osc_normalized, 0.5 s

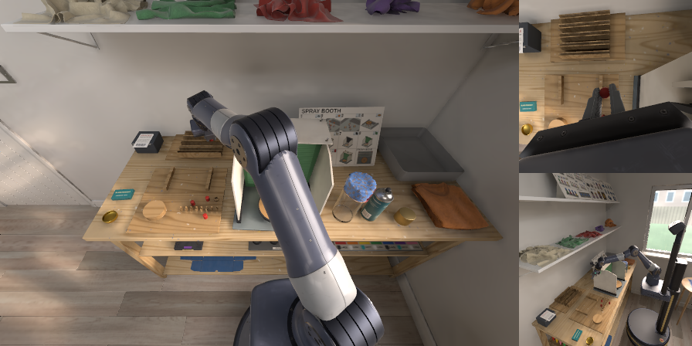R 660 352 273, 44 11 -89, 27 -96 1, 17. Base. Head 0 49. Camera 20 155 786, 66 0 -75, 0 -100 0

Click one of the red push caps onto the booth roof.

[0.109, -0.460, 0.505, -0.012, 0.049, -0.265, 1.00, 0.000, 0.000, 0.000, 0.000, 0.000]
